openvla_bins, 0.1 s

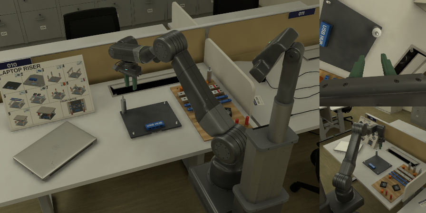R -142 -103 1877, 2 79 61, -80 -36 49, 37. Base. Camera 1213, -2 -79 -61

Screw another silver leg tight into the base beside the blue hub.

142 122 135 127 98 105 93 128 128 128
